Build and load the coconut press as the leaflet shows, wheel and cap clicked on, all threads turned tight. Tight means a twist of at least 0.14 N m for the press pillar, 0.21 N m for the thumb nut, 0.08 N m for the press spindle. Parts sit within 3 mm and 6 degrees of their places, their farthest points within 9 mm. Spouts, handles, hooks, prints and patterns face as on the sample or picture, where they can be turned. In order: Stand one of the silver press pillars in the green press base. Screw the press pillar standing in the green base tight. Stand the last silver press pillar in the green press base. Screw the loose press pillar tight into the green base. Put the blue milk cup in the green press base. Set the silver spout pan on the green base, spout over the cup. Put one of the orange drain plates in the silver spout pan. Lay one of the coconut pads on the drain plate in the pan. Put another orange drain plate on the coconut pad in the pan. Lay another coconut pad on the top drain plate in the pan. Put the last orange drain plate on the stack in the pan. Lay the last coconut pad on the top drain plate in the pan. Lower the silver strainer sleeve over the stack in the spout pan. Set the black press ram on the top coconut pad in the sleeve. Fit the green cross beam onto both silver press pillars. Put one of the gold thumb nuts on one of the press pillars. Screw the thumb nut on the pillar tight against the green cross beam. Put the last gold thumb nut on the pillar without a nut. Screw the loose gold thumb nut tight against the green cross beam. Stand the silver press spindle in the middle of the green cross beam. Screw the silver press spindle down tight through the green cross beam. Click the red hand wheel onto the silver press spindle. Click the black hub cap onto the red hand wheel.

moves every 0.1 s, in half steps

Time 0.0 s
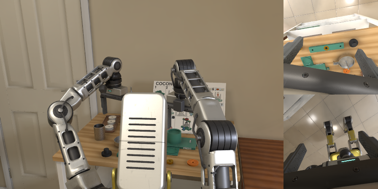C518 R533609479500600500580500440110e544583414 L469615535500600500420500559110e426594488

hold
R500498500 L500498500
R500490500e500490500 L500490500e500490500
R500480500e500478500 L500480500e500478500
R500470500e501466498 L500470500e500468500
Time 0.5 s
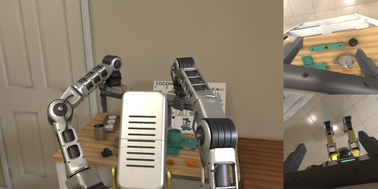C518 R533607479500600500580500440110e544581414 L469613535500600500420500559110e426592487

R500462500e500462500 L500462500e500462500
R500452500e498460504 L500452500e504458500
R500448500e499462506 L500448500e506456501
R500452500e500462504 L500452500e504456500
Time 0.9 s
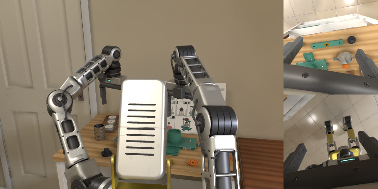C518 R533597479500600500580500440110e544573415 L469603535500600500420500560110e427583487

R500458500e499460502 L500458500e501458498
R500460500e500460500 L500460500e500460500
R500462500e501460498 L500462500e497460501
R500462500e500460500 L500462500e500460500
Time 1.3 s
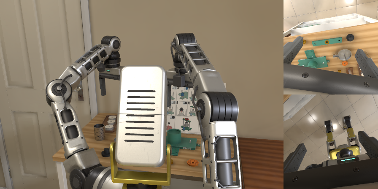C518 R533588479500600500580500440110e544564415 L469594535500600500420500560110e427573487

R500462500e500460500 L500462500e498460499
R500462500e501460498 L500462500e497462501
R500460500e500460500 L500460500e499460502
R500460500e500460500 L500462500e500460500
